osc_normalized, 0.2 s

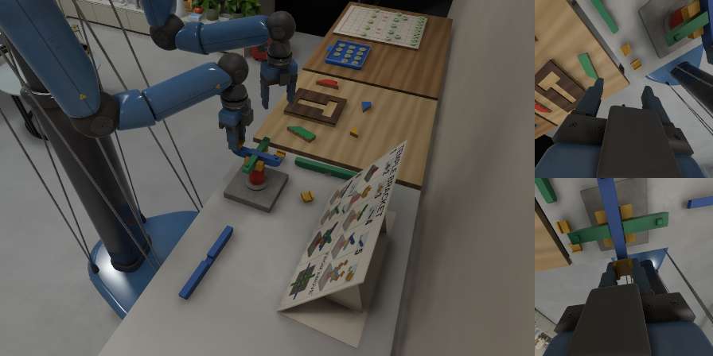R 341 51 165, 0 -1 -100, -19 -98 0, 29. L 421 217 205, 0 0 -100, -82 -57 0, 70. Base. Camera 590 -707 842, -14 68 -72, 97 22 2

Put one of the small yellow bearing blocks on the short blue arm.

[0.000, 0.000, 0.000, 0.000, 0.000, 0.000, 0.01, 0.000, 0.000, 0.000, 0.000, 0.000, 0.000, -0.23, 0.000, 0.000, 0.000]
